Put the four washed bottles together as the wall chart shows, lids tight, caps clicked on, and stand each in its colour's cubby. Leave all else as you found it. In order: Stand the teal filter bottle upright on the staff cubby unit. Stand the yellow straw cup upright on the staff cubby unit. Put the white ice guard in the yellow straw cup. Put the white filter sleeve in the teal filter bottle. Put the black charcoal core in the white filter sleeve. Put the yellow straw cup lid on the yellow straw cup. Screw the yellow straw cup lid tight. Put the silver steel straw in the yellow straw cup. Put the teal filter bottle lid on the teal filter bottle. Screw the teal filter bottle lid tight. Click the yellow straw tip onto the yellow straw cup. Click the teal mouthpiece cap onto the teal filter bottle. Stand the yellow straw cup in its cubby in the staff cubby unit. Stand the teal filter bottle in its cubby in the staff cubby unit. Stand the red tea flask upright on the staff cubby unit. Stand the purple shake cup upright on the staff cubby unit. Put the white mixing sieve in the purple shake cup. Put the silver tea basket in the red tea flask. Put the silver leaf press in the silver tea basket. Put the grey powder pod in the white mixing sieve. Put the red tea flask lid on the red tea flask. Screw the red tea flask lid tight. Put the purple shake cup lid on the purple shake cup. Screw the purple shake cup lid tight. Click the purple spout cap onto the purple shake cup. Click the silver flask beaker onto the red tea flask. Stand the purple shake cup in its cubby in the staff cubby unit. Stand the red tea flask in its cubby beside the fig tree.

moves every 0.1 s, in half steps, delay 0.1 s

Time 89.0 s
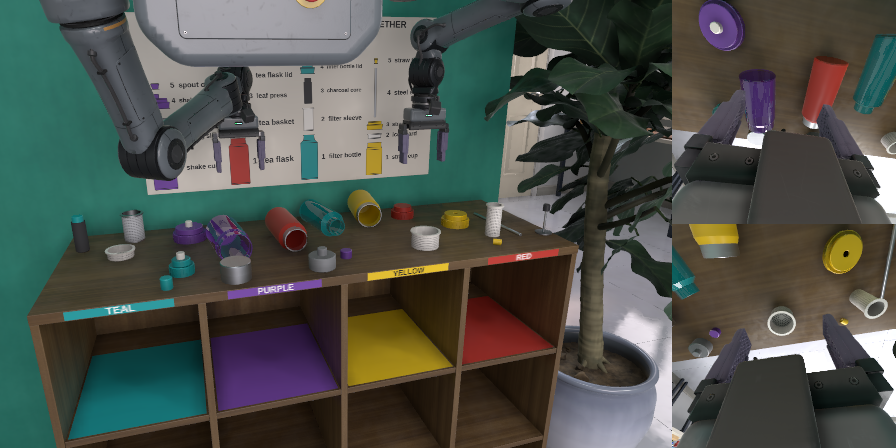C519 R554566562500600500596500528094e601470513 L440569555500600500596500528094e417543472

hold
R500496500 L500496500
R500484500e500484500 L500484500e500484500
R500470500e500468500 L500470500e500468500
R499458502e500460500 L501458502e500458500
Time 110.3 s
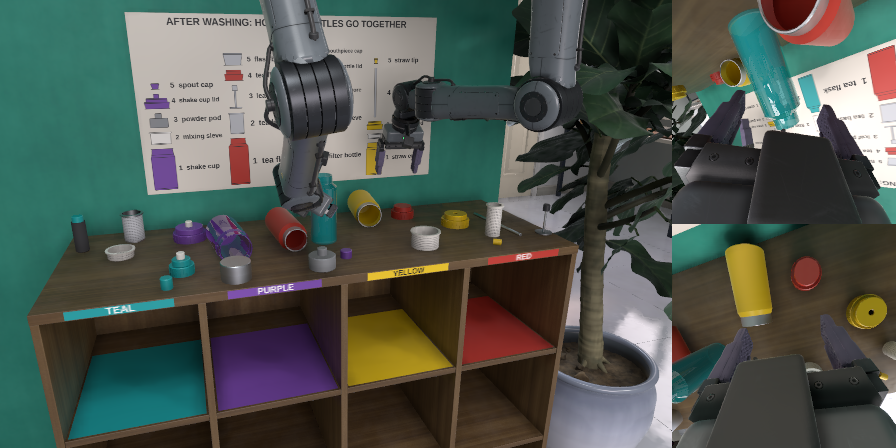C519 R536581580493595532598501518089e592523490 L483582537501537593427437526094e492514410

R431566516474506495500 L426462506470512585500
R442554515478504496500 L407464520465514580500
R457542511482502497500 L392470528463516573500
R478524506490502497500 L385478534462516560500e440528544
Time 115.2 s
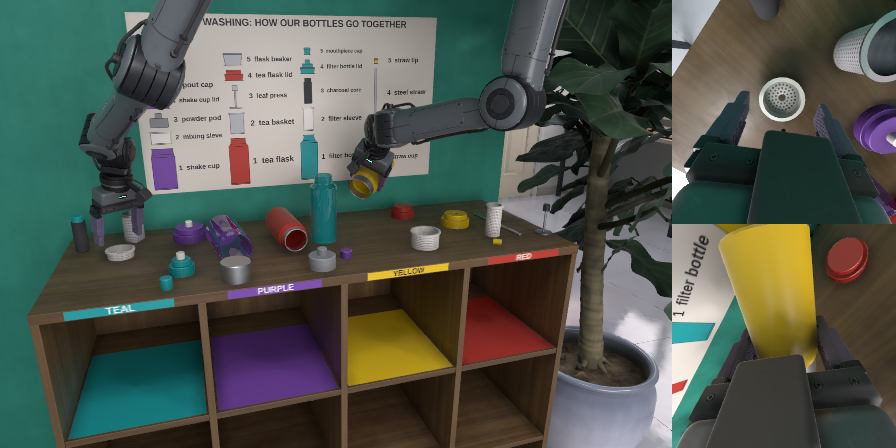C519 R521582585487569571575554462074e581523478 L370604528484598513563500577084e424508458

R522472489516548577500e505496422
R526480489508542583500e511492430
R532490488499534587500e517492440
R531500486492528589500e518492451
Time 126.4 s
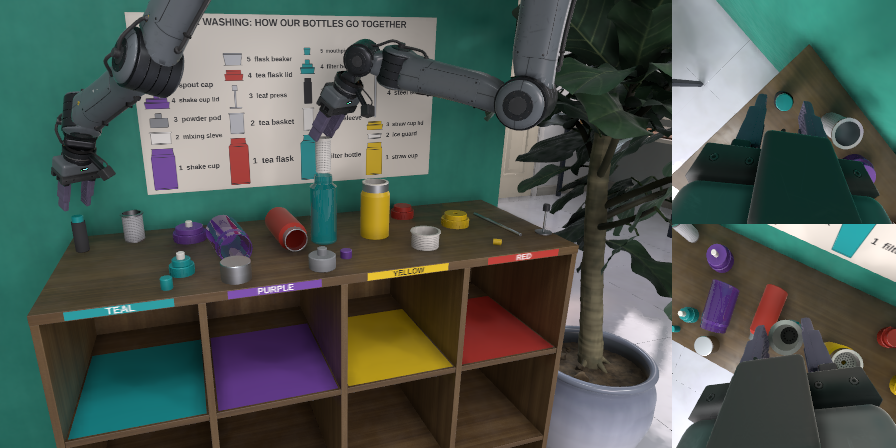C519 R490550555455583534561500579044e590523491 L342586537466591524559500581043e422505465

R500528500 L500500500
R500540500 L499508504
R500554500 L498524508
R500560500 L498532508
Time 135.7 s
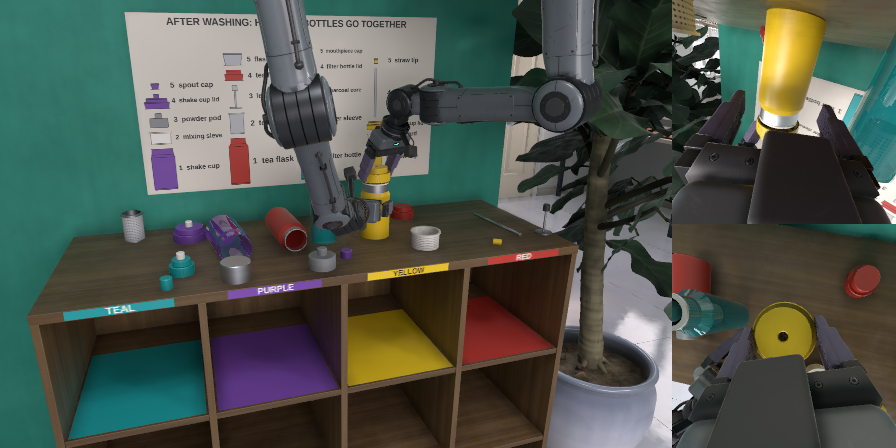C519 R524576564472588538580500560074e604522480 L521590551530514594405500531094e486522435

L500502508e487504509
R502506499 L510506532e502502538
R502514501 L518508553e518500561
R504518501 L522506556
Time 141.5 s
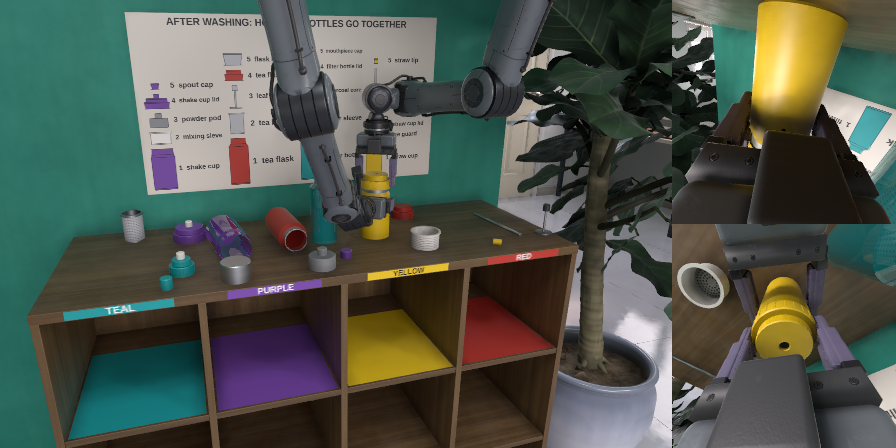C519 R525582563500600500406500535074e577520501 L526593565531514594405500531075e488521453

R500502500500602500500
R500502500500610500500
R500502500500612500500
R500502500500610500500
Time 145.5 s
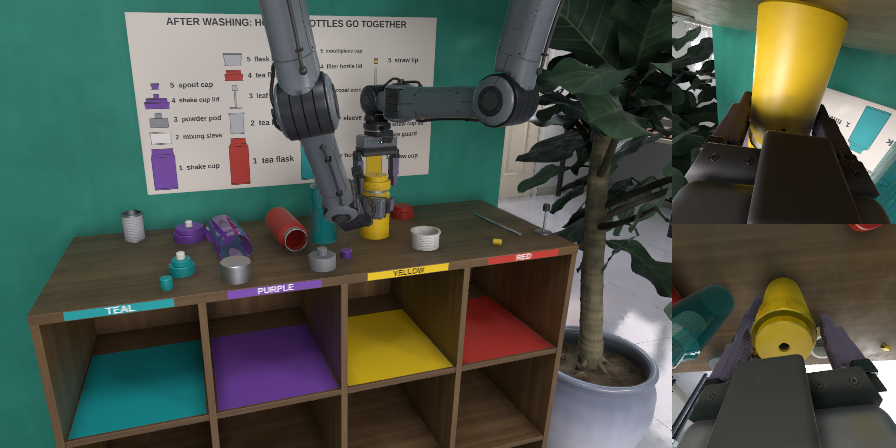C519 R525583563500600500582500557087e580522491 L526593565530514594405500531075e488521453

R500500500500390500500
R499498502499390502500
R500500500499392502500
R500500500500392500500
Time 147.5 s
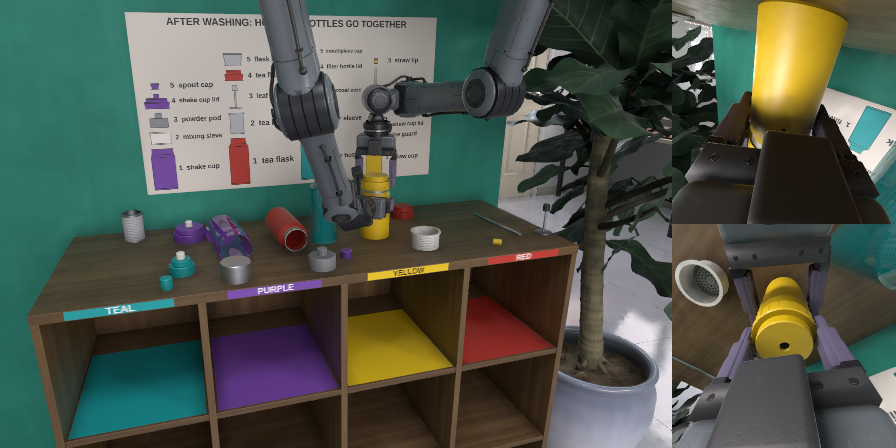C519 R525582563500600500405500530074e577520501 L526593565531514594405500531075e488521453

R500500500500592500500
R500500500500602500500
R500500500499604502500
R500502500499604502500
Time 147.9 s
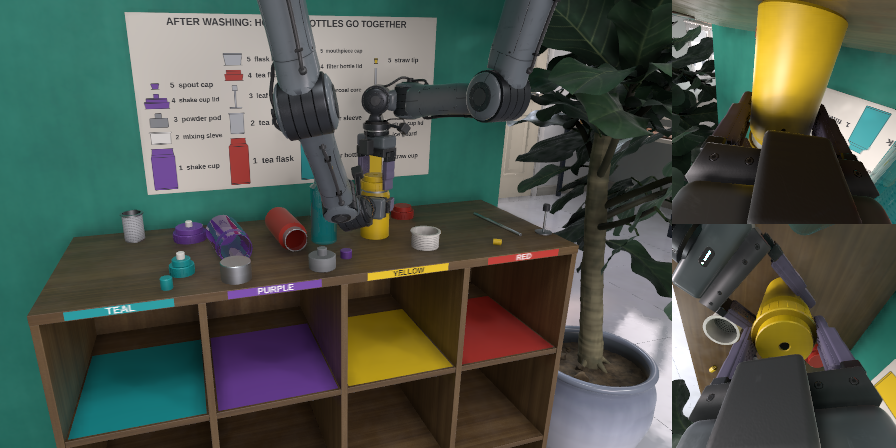C519 R525583563500600500451500587074e578521496 L526593565531514594405500531075e488522453

R500502500500604500500
R500502500500602500500
R500502500499602502500
R500502500500602500500
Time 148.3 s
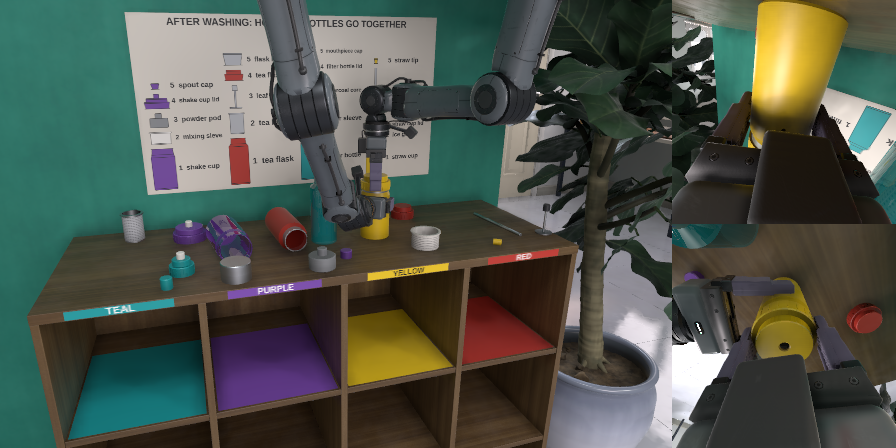C519 R525583563500600500528500596074e579522492 L526593565530514594405500531075e488521453

R500502500500604500500
R500502500500604500500
R500502500500604500500
R500502500500602500500
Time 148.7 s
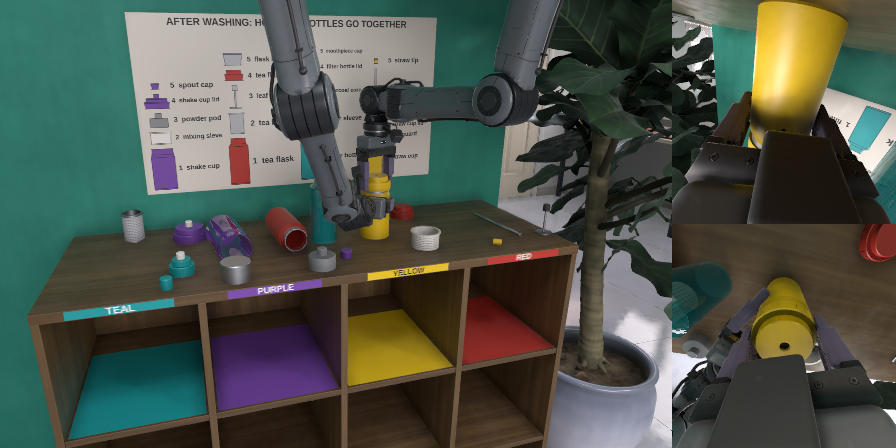C519 R525583563500600500589500546074e580522491 L526593565530514594405500531075e488521453

R500502500500602500500
R500502500500604500500
R500502500500602500500
R500502500500596500500
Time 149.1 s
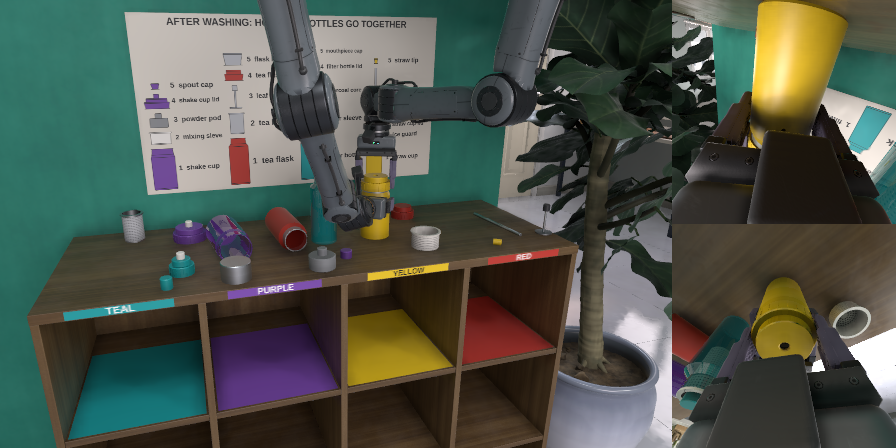C519 R525583563500600500595500469074e579522491 L526593565530514594405500531075e488521454

R500502500500590500500
R500502500500580500500
R500502500500568500500
R500502500500562500500
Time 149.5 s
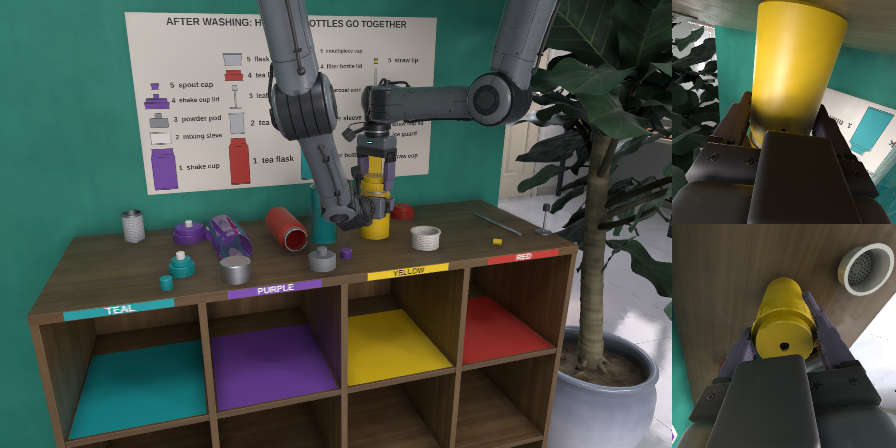C519 R525583563500600500562500422074e577522493 L526593565534514593406500534076e486522454

R500502500500558500500
R500502500500544500500
R500502500500532500500
R499502502500524500500
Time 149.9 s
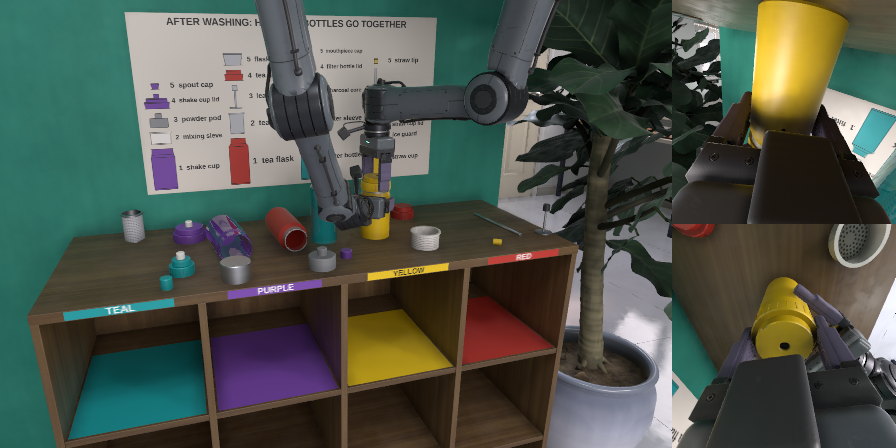C519 R525583563500600500538500407074e576521493 L526593565535514593406500535075e486522454

hold
hold
R502502501500510500513 L498500499500490500519
hold
hold
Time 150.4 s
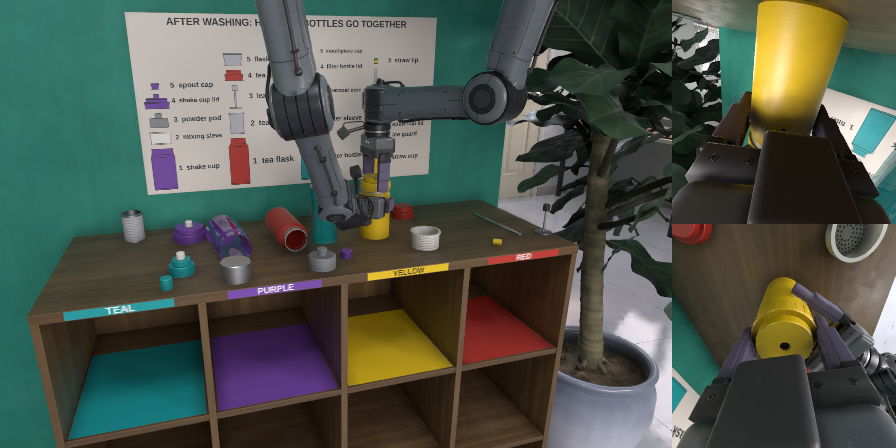C519 R525583563500600500536500407074e575521493 L526593565534514593406500535075e486522454

hold
R500502500
hold
R512496503504504499500 L496498493
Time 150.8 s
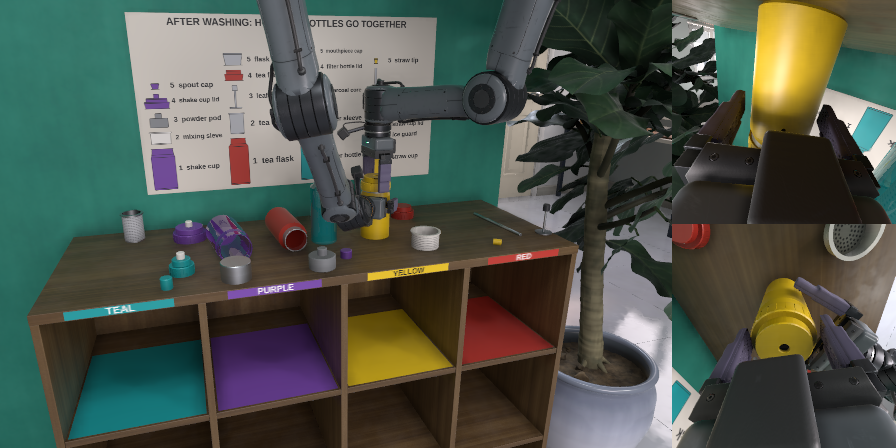C519 R525583563500600500532500405087e575521493 L526593565531514594405500531094e487522453

R535492510509510496500 L492496477
R567498514518518495500 L486492453
R592514521527526493500 L477486433
R608526524533532493500 L470472423501498498500e503494399
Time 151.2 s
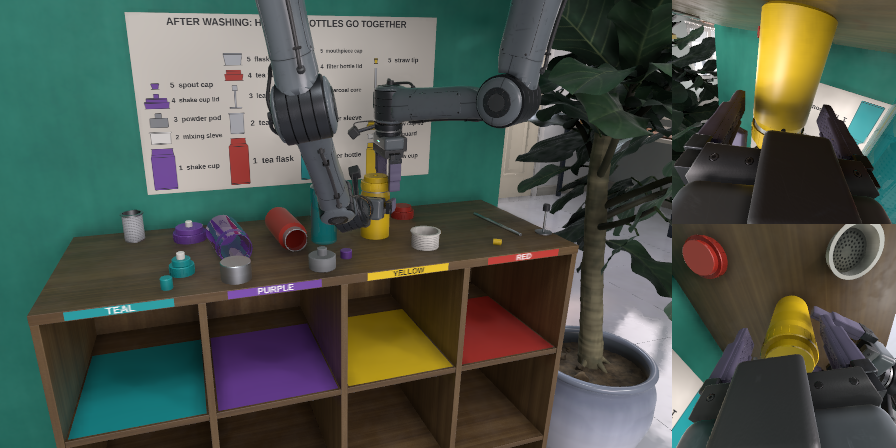C519 R539584567504599513519512403087e585523490 L523591556531514594405500531094e487522440

R611528525537538494500 L463450423501496496500e510484389
R610528522538544496460 L462428433e508476390
R607528517541550501460e503498422 L461410448503498497500
R605530511539554509460e497496422 L451408468
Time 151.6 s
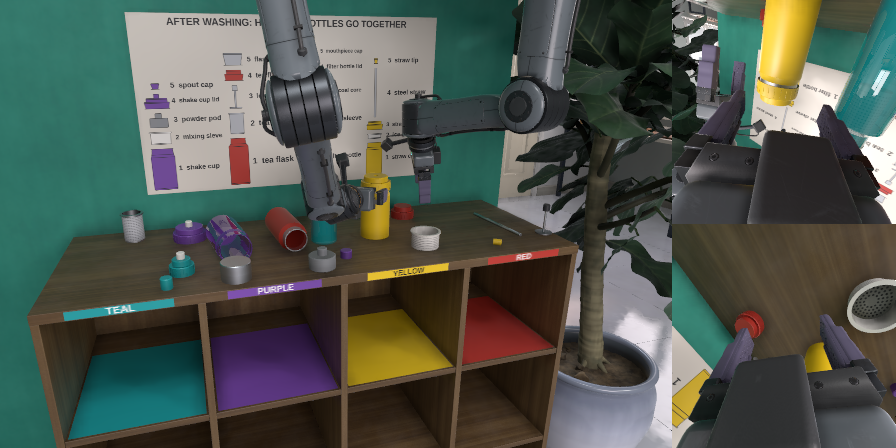C519 R563590572515592538488539409087e589523474 L514576541529513595404502529094e489517416

R608534499535560516500e489492426 L437416487
R605536488525562523460e484490437 L420446511501502502500
R602540477512558530460e482490453 L413494538501504504500e463518529
R601540474499552533471 L424522549e472526555
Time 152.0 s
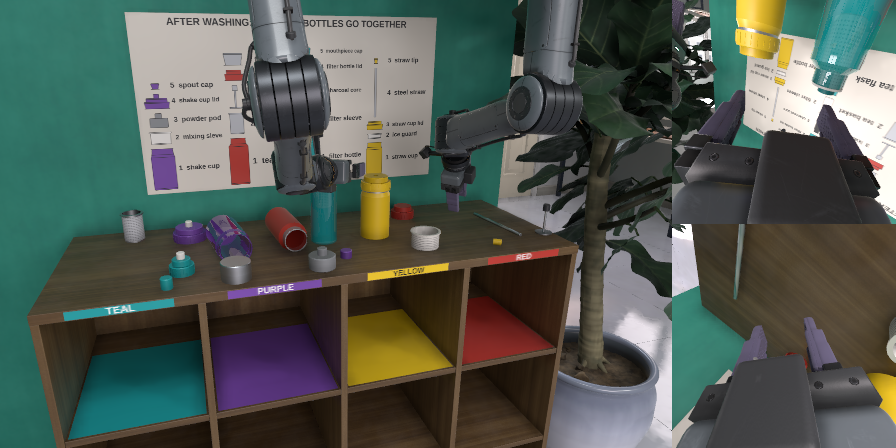C519 R586598569519587545443547433045e586522461 L498566542530514594405501530094e483516412

R603538473487546532500 L447526541499502502500e482522551
R601534474474542532500 L470520525e493512533
R598528477464540532500 L489510511
R589518487460538526500
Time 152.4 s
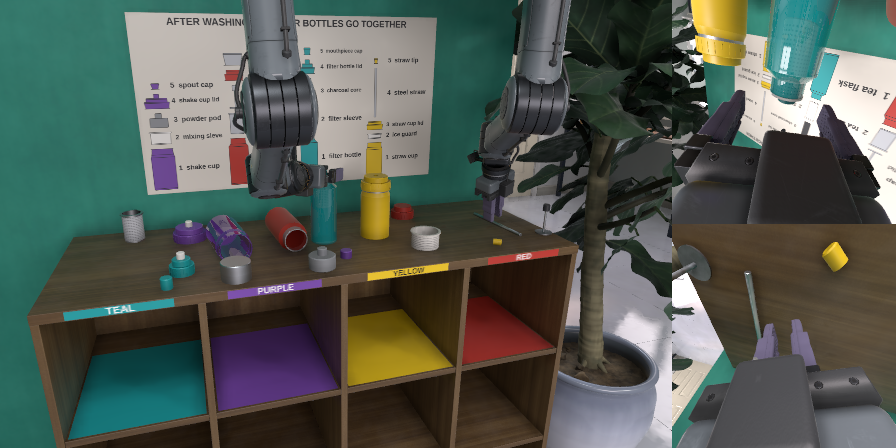C519 R609606564509597524415520452021e582523468 L490570548531514594405500531094e480520420

R574510494457532521500
R551502497467522516500
R523498500
hold
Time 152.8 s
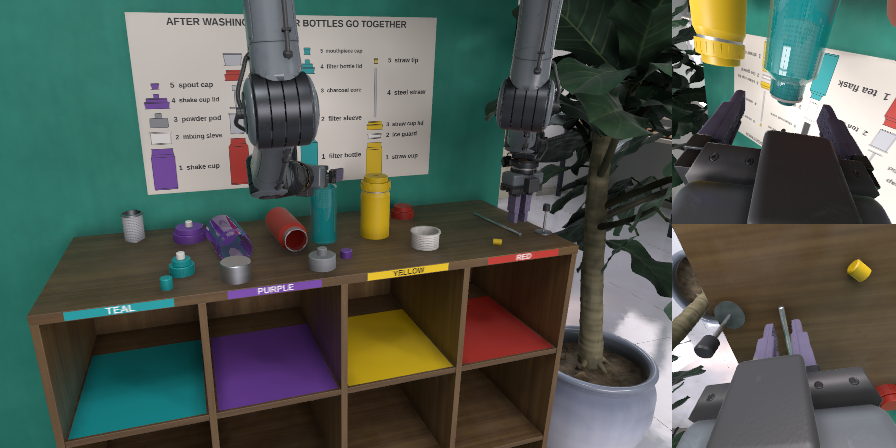C519 R620607563499600501406500465021e587523484 L490570549531514594405500531094e480520420

R498502499498500499500
hold
hold
R500516500501498498500
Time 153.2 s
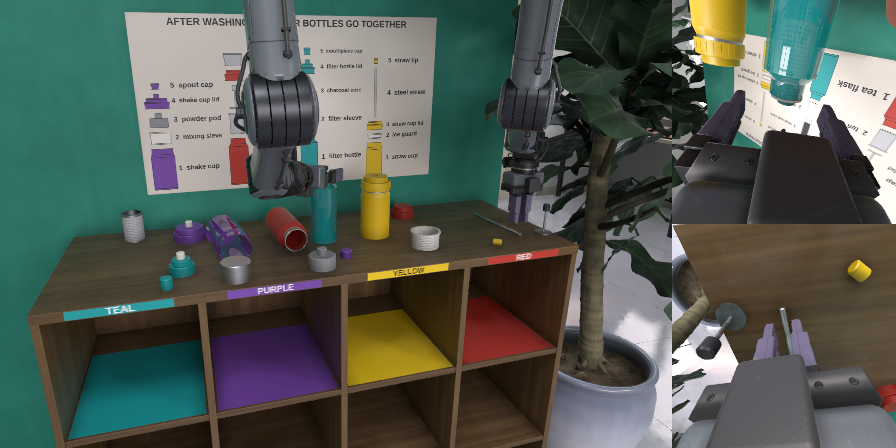C519 R620607563500600500406500465021e587523484 L490570549531514594405500531094e480520419

R501532502
R501534502
R502528501
R501520498
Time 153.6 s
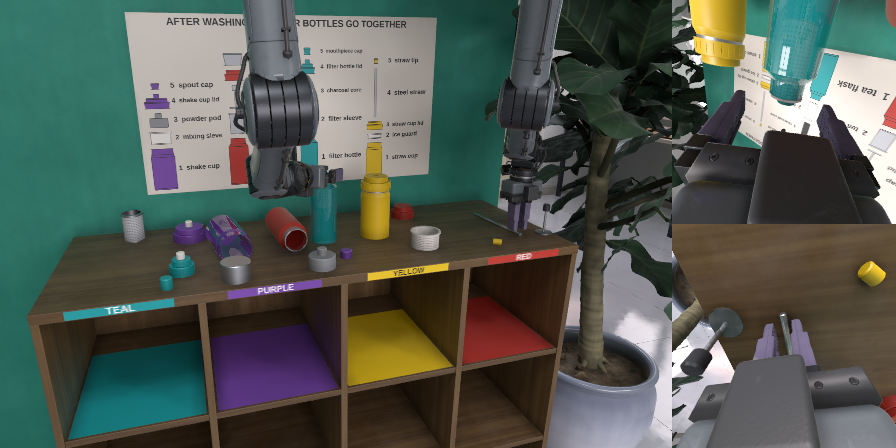C519 R620614563500600500407500464021e588523487 L490570548531514594405500531094e480520419

R500512500500500500479
hold
R500502500
hold
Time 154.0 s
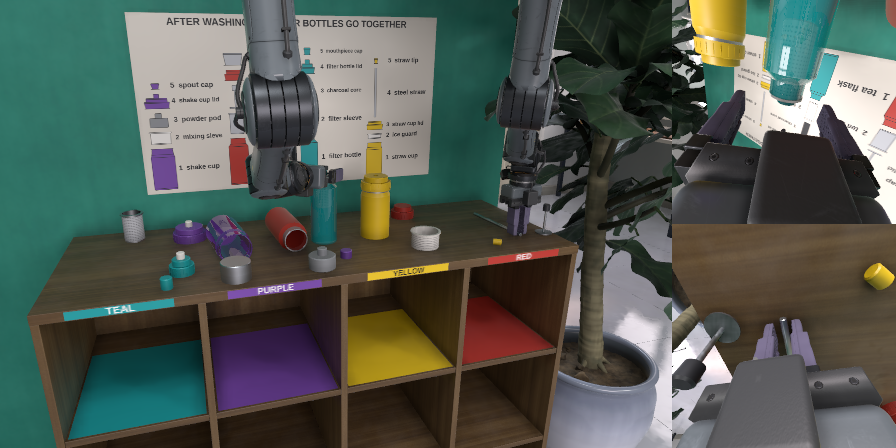C519 R620615564500600500407500464021e588523488 L490570548531514594405500531094e480520419

hold
hold
hold
hold
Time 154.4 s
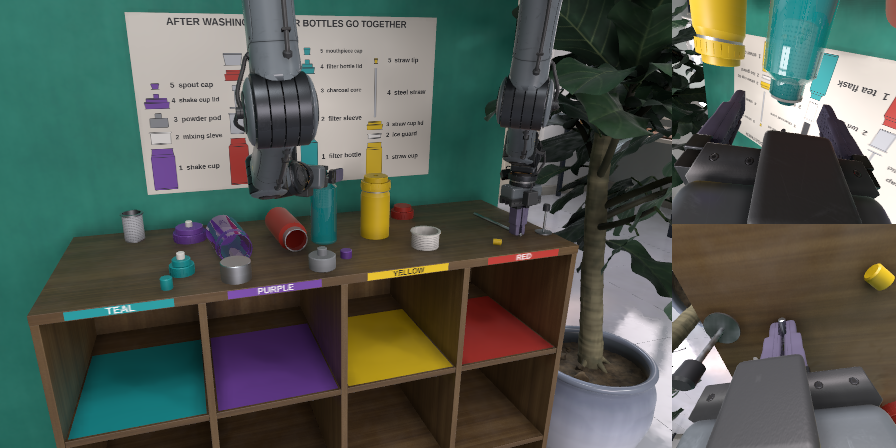C519 R620615563500600500407500464008e588523488 L490570548531514594405500531094e480520419

R498496499502498501500
R489476495505486497500
R474458489509468496500
R452460480518444495500e489500412
R436470476525422490500e496494395
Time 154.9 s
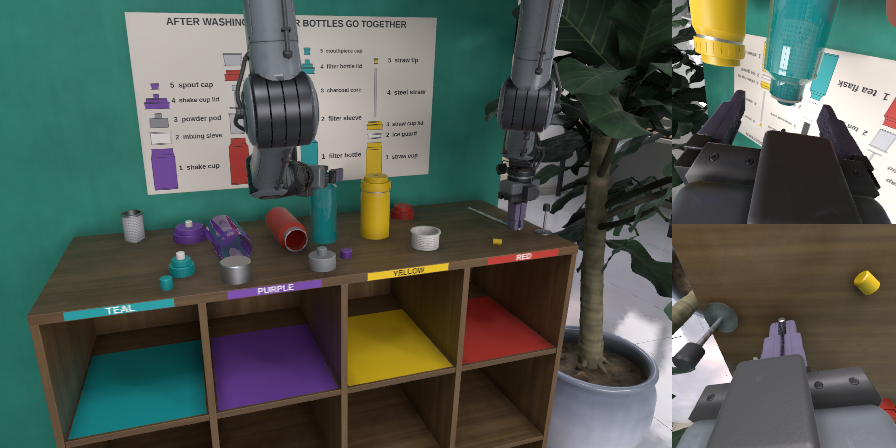C519 R616609562502600506414505448008e586524475 L490570549531514594405500531094e480520419

R430472474527412485500e507488394
R429464480530410483500e522482400
R431456481530412483500e543476406
R433446481530412481500
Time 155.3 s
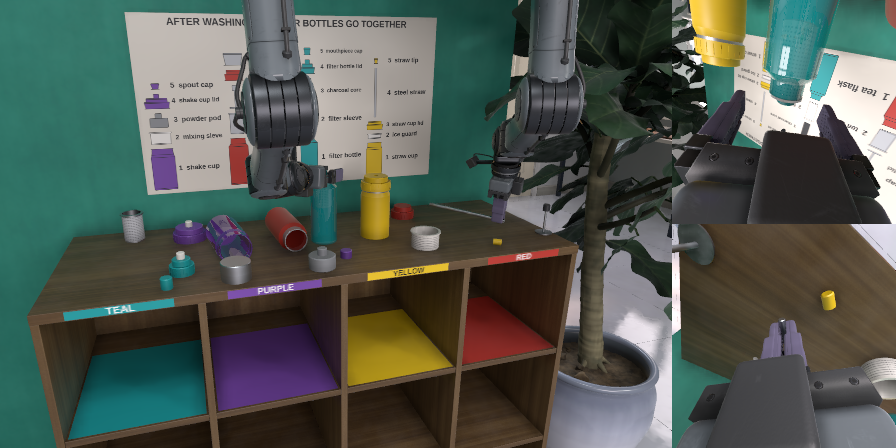C519 R601602557502596529465528410008e592520453 L490570548531514594405500531094e480520419

R432436483531414479500
R430426485533416478500
R430416485537418479500
R428406484538418482500
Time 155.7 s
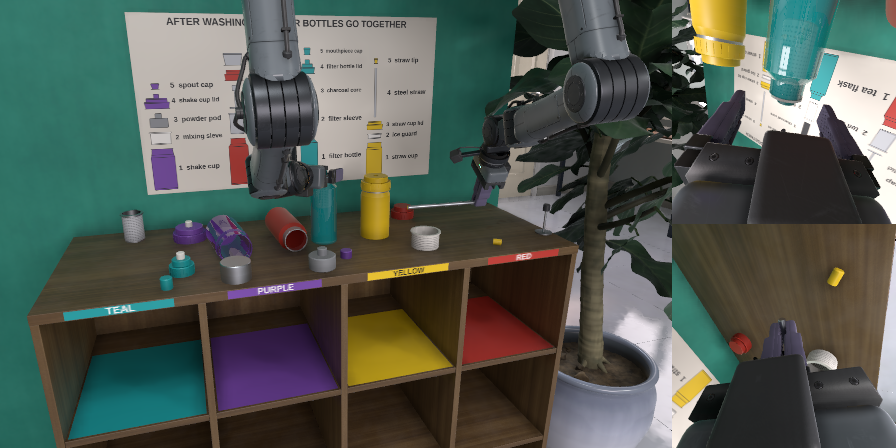C519 R584584552490585552538552423008e607511439 L490570548531514594405500531094e480520419

R426400483538424482500e579456468
R426398483540430484500e572458479
R423398485543436489500
R420398488544440490500
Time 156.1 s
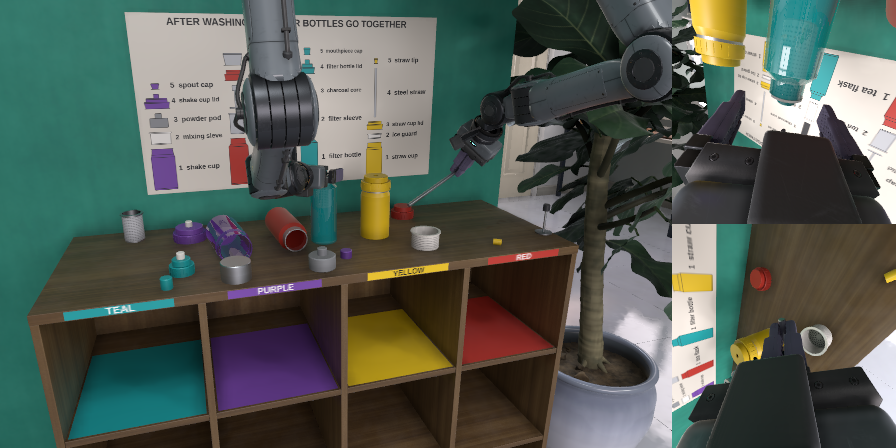C519 R570564549470572563572560466008e622502433 L490570548531514594405500531094e480520419

R417400493548444491500
R413404501555448490500
R407410512563454489500
R404418523570462486500
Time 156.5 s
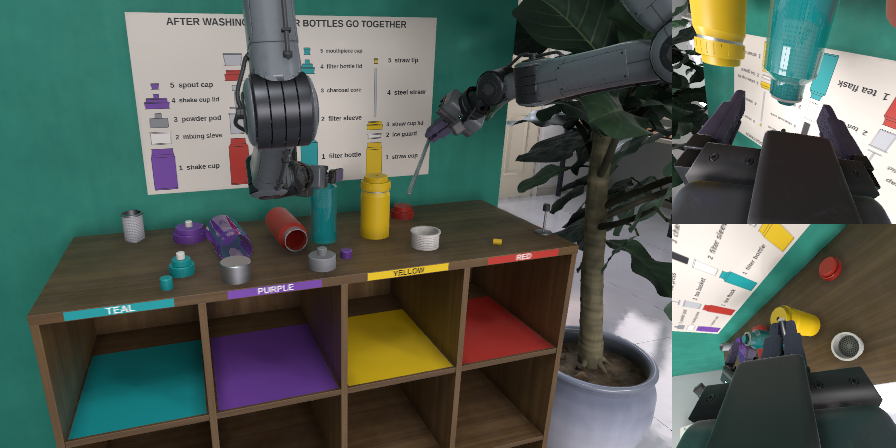C519 R551542548447548570580556522008e627501435 L490570548531514594405500531094e481520419

R406430540577472484500
R411444552580482481500
R423462560573494477500
R441478556560502479500
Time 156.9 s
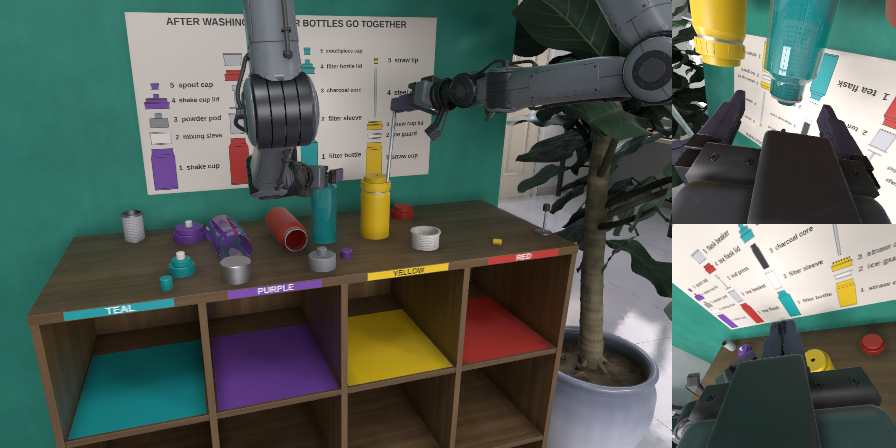C519 R530528557437513577578519560008e616511444 L490570548531514594405500531094e481520419

R468488535535504487500
R491496510512502495500
hold
hold
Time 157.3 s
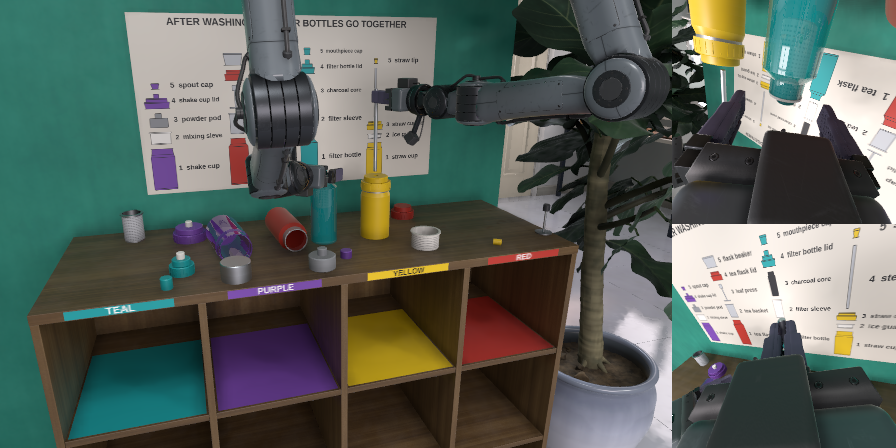C519 R524526563439500580580499561008e612515448 L490570548531514594405500531094e481520419

hold
hold
R501508502
R503516503499500502500
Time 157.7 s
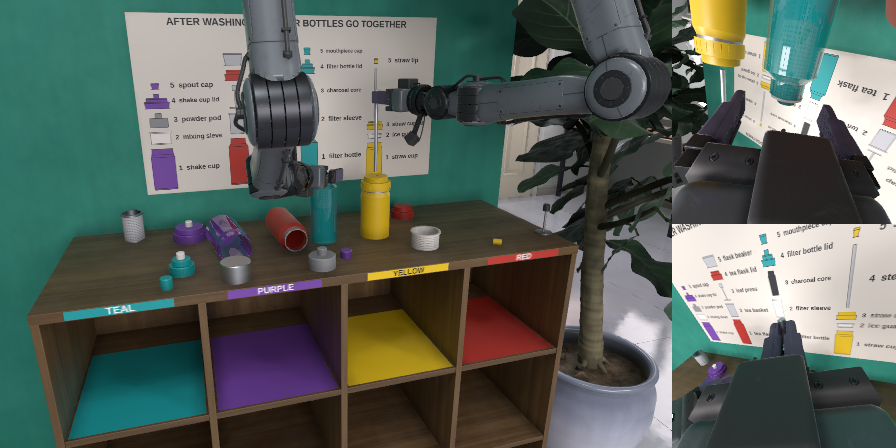C519 R524527563439500579579500561008e612515448 L490570548531514594405500531094e481520419

R503524503
R502534501
R500554500
R498568499
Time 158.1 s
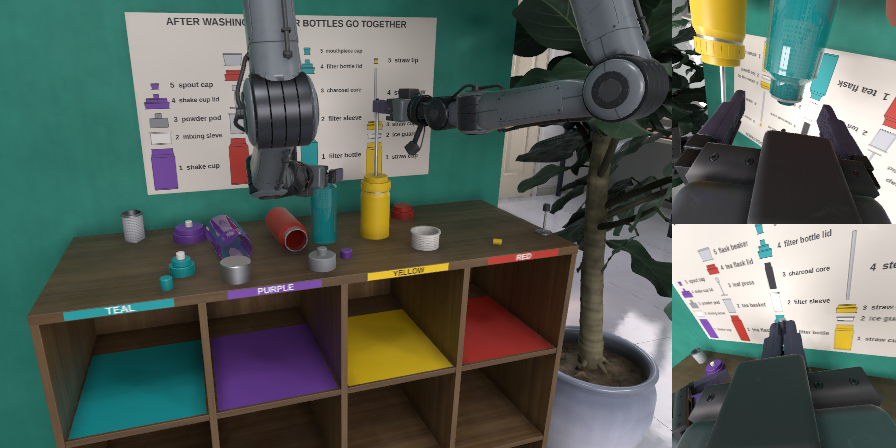C519 R525535564439500579579500561008e611515449 L490570548531514594405500531094e481520419

R500576500
R500578500498500499500
R500580500
R498578499
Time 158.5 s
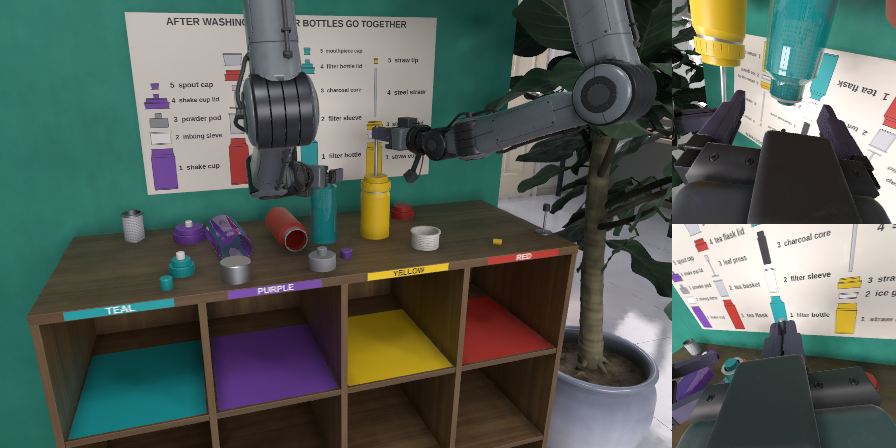C519 R525552564439500580580501561008e608517453 L490570548531514594405500531094e481520419

R498576499
R500568500
R500548500
R500528500500500500513
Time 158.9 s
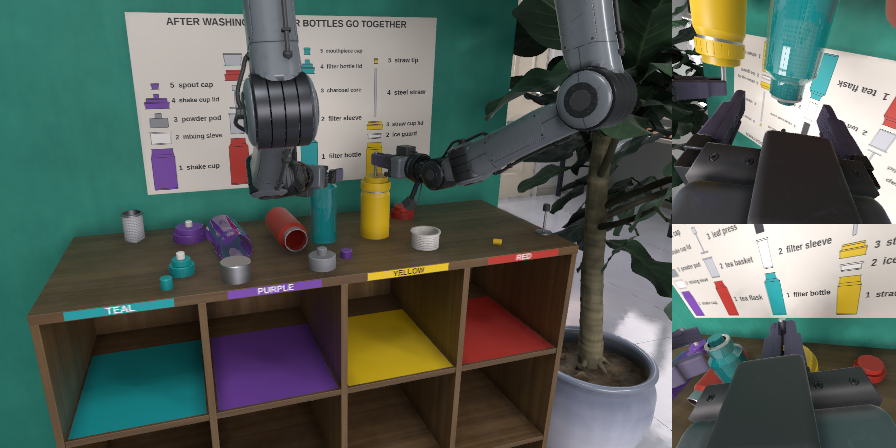C519 R525566564439500580580501561008e605520458 L490570548531514594405500531094e481520419

R500512500
hold
hold
R502500499 L495500496499498504500
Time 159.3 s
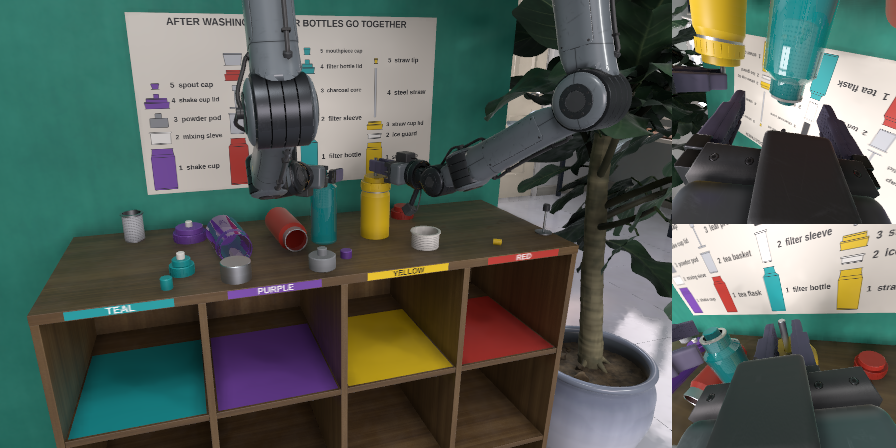C519 R525568564439500580580501561021e604520458 L490570548531514594405500531094e481520419

R510496486 L473504484489496524500
R521490469501500496500 L449510467476492547477
R530488452511498484500 L431516450465488559500
R533488443524494467500 L425522440457488559500
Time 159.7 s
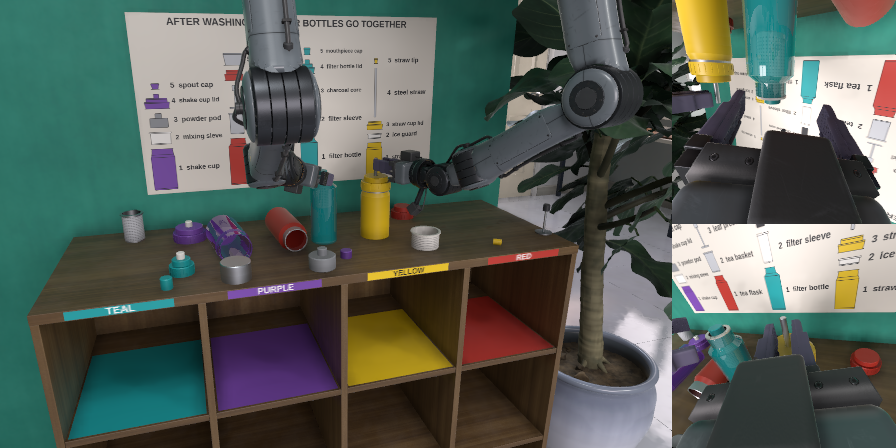C519 R529566557439501579579494561021e609517453 L480572542517537591407476528094e483516410

R523496446540490445500 L420528438452488553500
R508508455553488428540 L416530437450490546500
R502518463561488424540 L410532442446492537500e493498494
R499522466563486422540 L407536445444492530500e478510513
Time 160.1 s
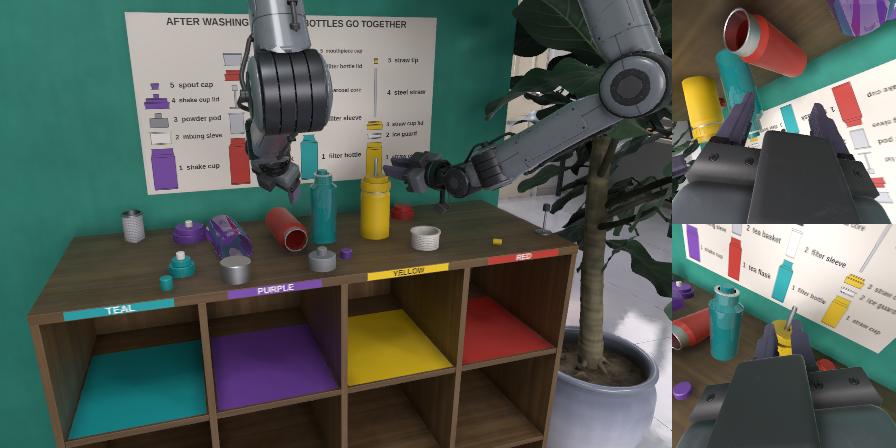C519 R532568547433504575556437553021e622513454 L462578528493571570417457535071e484513404

R495524472565486423540 L403536452444498522500
R492526475565486423540 L402538456442502513500
R483526479567486423540 L395538460444508507500
R478524481568484426538 L394540462446512500500
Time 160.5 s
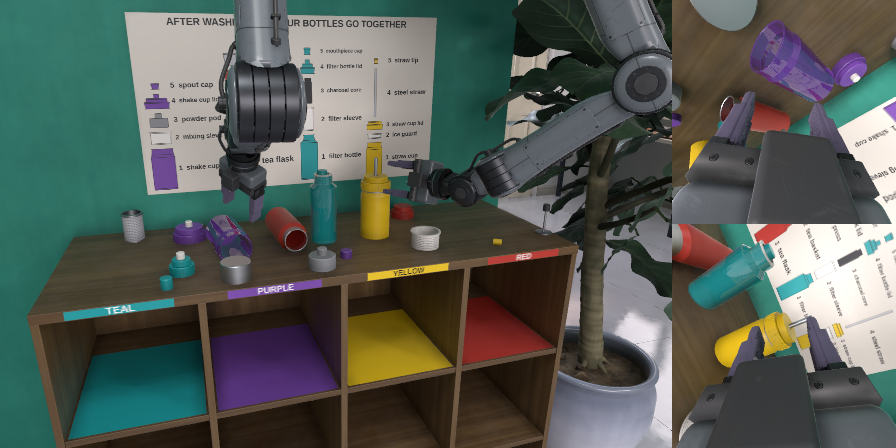C519 R530573541429508570501401513071e627513462 L440587517484592535423466554071e475518413

R474522482568484428500 L394542456450518492500
R466520486570484428500 L401540452458522486500
R455520492572482429500 L418538450467524485500
R444520499574482429500 L436532455475522485500
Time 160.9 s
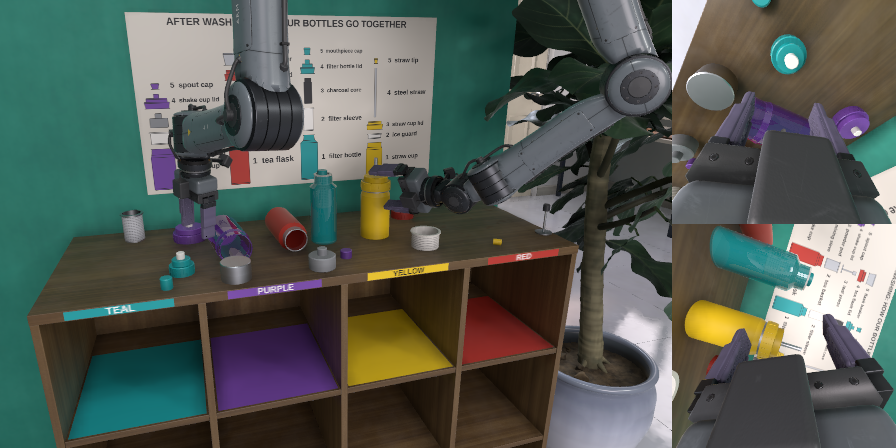C519 R523578538426511566452423459094e625515471 L419595507496600506432492573071e473523432

R432528512573482431500 L464518473486512490500
R423536524570482434500 L488504492
R424540535561486444500 L500500500
R434538536549488458500 L500500500500500500500
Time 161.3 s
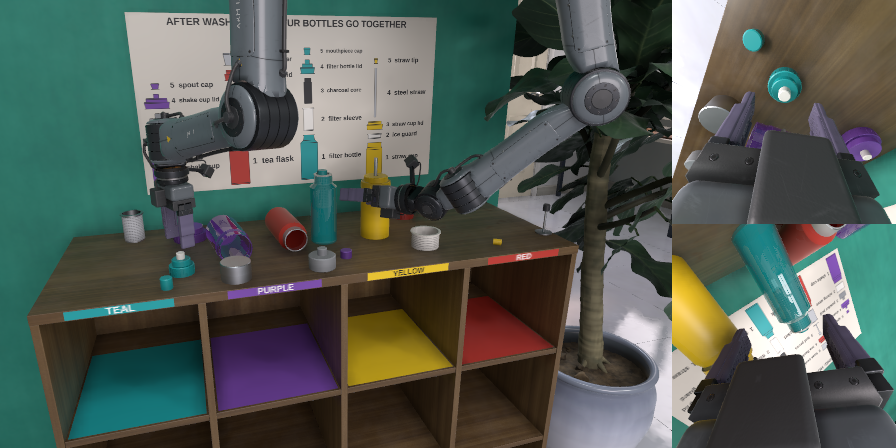C519 R507585543424514563435484425094e611521482 L414598503500600500436500576071e471524437

R461522522527492476500
hold
R502502499
hold
